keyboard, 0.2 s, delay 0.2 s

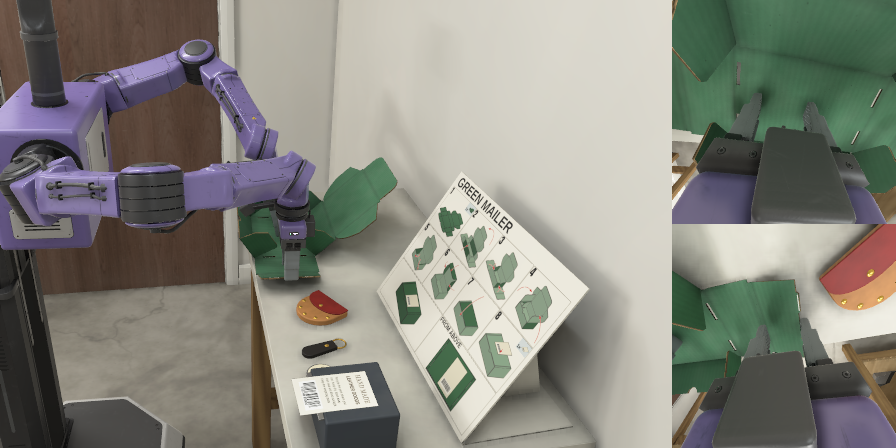R -56 685 1133, 0 100 4, 16 4 -99, 45. L -95 708 1369, 21 98 3, 16 0 -99, 61. Base. Camera 1606, 3 46 89, 100 -6 0

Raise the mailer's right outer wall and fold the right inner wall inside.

R> a2 r8 w9 i2 x1 L> x1
